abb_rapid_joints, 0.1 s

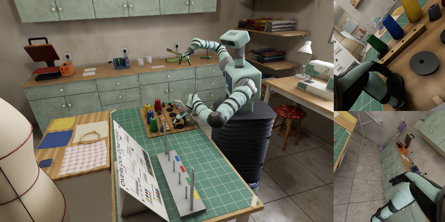R joints 135 116 -103 128 -129 103 -150, 400 -400 1141, 0 0 -100, 91 -42 0, 81, tips 13 -10 103, 18 89 104, 3 90 105. L joints 59 60 -61 126 77 -120 141, 463 207 880, 0 1 -100, -90 -44 0, 65, tips 13 0 105, 20 -78 106, 5 -78 105. Torso joints 229. Base. Camera 488 1316 1607, 5 -88 -48, -100 -3 -4
T_ROB_R: MoveAbsJ [135.3,115.9,-102.5,128.3,-129.4,102.8,-150.2], vmax, fine, tool0;
T_ROB_R: g_MoveTo 80.6;
T_ROB_R: Set_thumb [12.6,-10.3,103.3];
T_ROB_R: Set_index [17.8,89.0,104.3];
T_ROB_R: Set_middle [3.4,89.6,105.3];
T_ROB_L: MoveAbsJ [59.2,59.5,-61.1,126.1,76.6,-120.5,141.0], vmax, fine, tool0;
T_ROB_L: g_MoveTo 65.4;
T_ROB_L: Set_thumb [13.0,-0.4,104.6];
T_ROB_L: Set_index [19.7,-78.3,105.5];
T_ROB_L: Set_middle [5.3,-78.4,105.3];
Set_torso [229.0];
Set_base [0.0,0.0,0.0];

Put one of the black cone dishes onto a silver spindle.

T_ROB_L: g_MoveTo 57.4;
T_ROB_L: Set_thumb [13.0,-5.4,104.6];
T_ROB_L: Set_index [19.7,-74.3,105.5];
T_ROB_L: Set_middle [5.3,-73.4,105.3];
Set_base [-0.1,-0.1,0.0];
